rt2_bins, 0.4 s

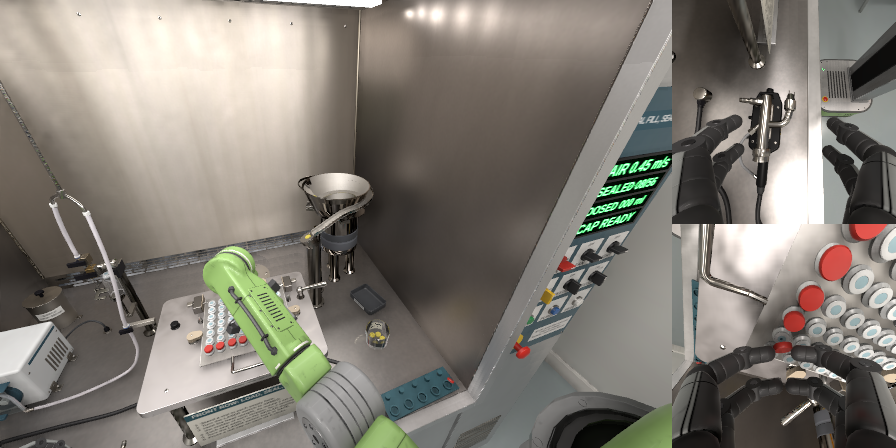R 606 -65 253, 18 -33 -93, 88 47 0, 14, tips 19 -16 131, 18 15 131, -18 9 128, -18 -9 129. L 465 412 155, -1 -50 -87, -100 1 0, 94, tips 19 55 146, 18 -55 147, -18 -55 146, -18 55 146. Base. Head -21 31. Camera 118 -30 830, 80 -31 -52, -36 -93 0

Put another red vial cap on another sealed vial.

0 126 131 124 128 128 128 255 128 128 128 128 128 128 128 128 128 128 128 128 128 128 128 128 128 128 64 128 128 128 128 128 128 128 128 128 128 128 128 128 128 128 128 128
